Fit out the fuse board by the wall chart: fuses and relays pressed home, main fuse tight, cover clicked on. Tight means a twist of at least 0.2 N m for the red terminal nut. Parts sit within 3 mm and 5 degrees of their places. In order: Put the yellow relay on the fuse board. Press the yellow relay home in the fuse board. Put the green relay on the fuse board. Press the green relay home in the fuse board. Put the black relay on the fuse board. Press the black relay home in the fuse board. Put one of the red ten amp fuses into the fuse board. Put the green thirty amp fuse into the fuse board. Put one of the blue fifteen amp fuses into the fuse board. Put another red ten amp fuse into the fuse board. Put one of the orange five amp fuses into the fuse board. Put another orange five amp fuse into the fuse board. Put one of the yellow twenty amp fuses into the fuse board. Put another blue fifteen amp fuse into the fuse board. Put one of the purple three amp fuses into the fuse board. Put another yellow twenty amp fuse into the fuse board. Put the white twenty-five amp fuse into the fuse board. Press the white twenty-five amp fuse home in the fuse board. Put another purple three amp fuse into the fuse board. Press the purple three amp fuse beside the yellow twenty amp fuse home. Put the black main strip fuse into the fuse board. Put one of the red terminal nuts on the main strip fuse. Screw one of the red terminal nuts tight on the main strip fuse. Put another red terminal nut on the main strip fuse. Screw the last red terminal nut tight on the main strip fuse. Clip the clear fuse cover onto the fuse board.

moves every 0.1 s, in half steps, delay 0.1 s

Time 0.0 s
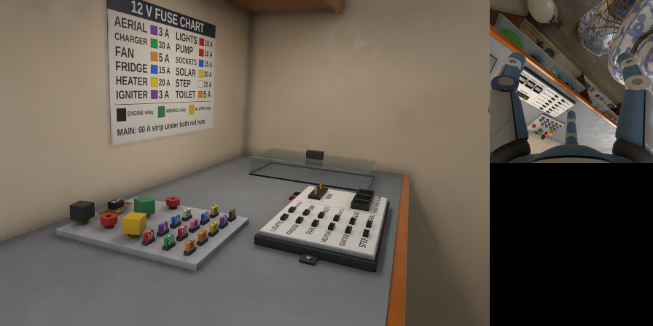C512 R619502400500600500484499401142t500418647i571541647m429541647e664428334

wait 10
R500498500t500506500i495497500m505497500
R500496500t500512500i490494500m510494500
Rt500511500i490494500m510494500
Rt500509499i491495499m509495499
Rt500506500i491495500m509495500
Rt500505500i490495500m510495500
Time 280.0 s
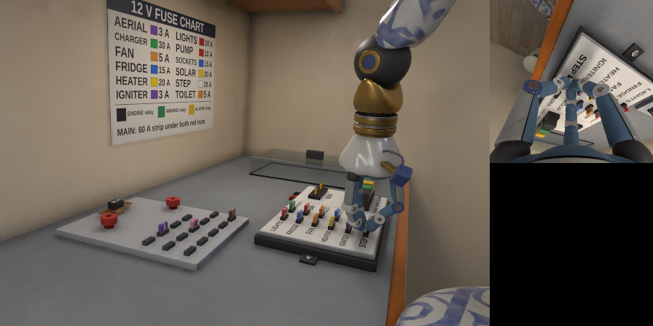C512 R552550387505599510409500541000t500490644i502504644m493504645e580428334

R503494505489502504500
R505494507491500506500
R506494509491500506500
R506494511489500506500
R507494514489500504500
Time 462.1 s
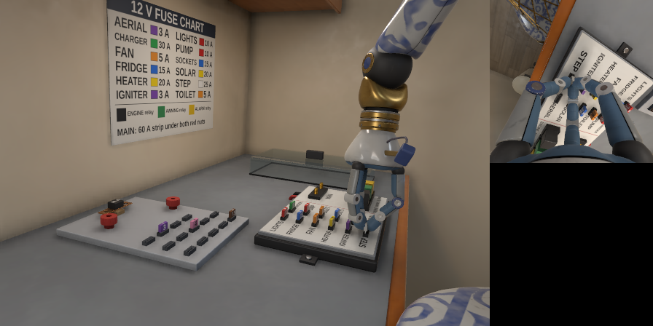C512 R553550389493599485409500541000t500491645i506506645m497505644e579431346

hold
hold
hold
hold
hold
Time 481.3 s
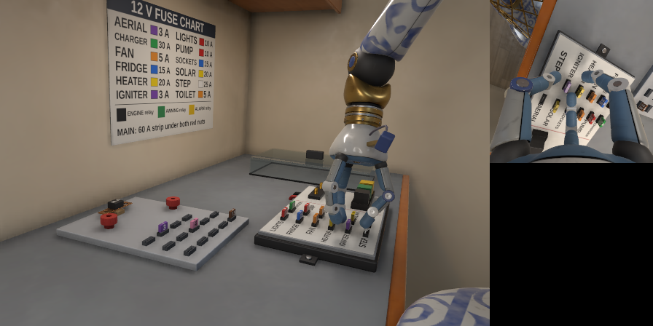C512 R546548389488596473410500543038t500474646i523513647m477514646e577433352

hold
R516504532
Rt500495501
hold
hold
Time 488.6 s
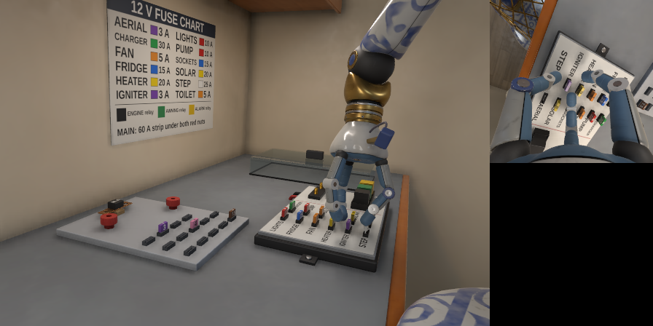C512 R546547389488595472410502544037t500474647i523513647m477514646e577433352

hold
hold
hold
Rt500493501
hold
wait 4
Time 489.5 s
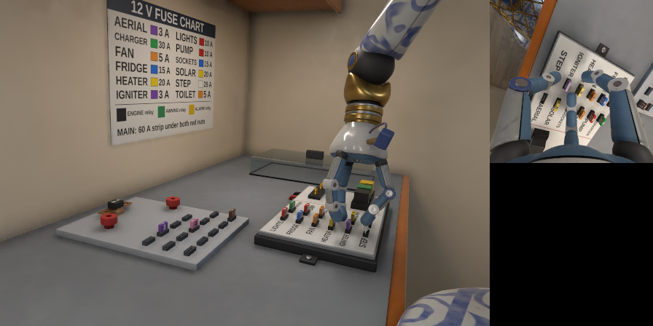C512 R546548389488595472410501544038t500473646i523513647m477514646e577433352

Rt500494503
hold
hold
hold
hold
hold
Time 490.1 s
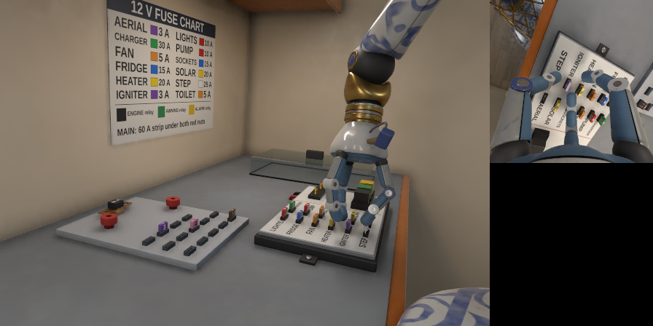C512 R546547389488595472410501544037t500474646i523513647m477514646e577433352

hold
hold
hold
hold
Rt500493502
hold
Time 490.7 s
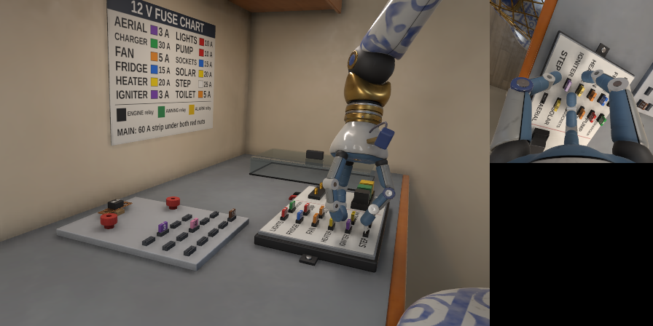C512 R546547389488595472410502544037t500474646i523513647m477514646e577433352

hold
hold
hold
hold
hold
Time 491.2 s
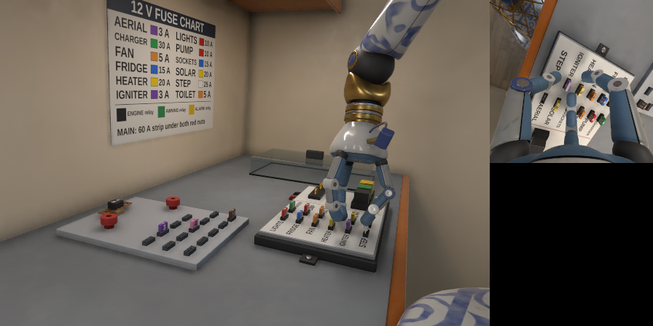C512 R546547389488595472410501544037t500474646i523513647m477514646e577433352

hold
hold
hold
hold
hold
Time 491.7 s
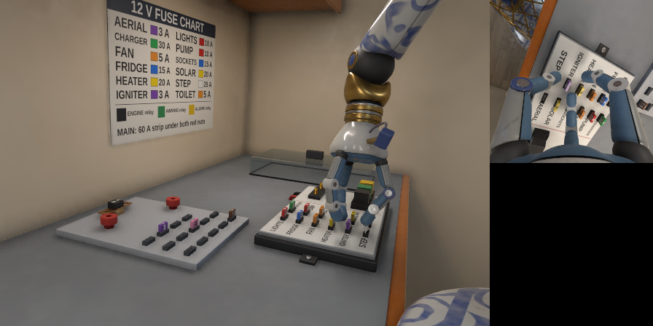C512 R546547389488595472410501544037t500474646i523513647m477514646e577433352

hold
hold
hold
hold
hold
hold
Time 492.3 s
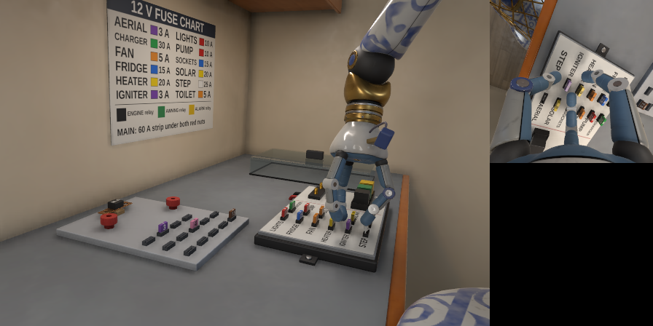C512 R546547389488595472410501544037t500474646i523513647m477514646e577433352

Rt500493501
hold
hold
Rt500494502
hold
hold
Rt500494503
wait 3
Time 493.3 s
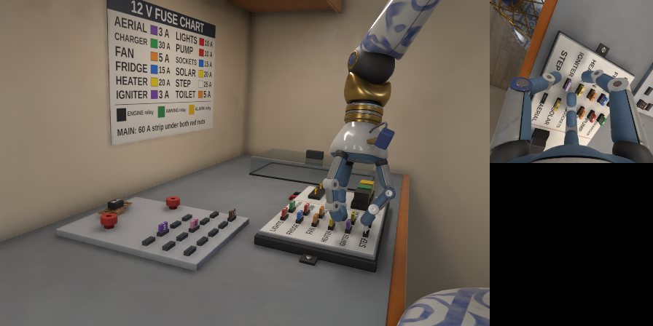C512 R546547389488595472410501544037t500474646i523513647m477514646e577433352

hold
hold
hold
hold
hold
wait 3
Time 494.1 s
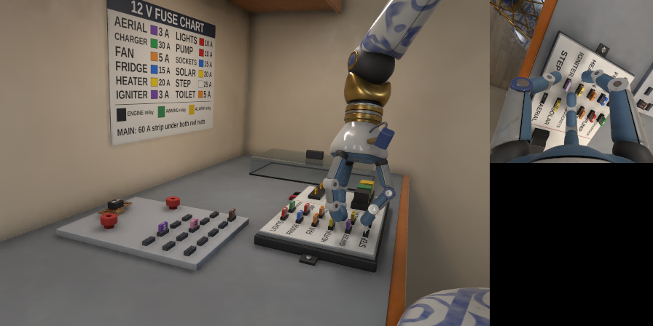C512 R546547389488595472410501544037t500474646i523513647m477514646e577433352

Rt500493502
hold
hold
hold
hold
hold
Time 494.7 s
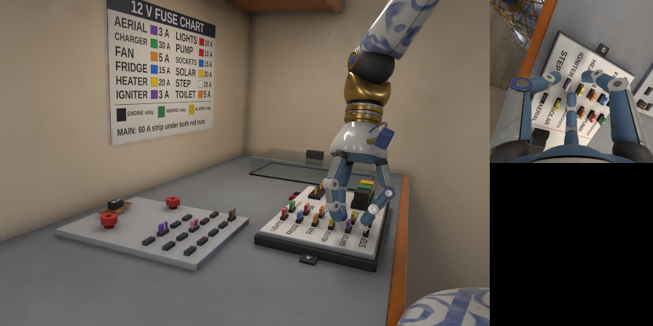C512 R546547389488595472410501544037t500474646i523513647m477514646e577433352

hold
hold
hold
hold
hold
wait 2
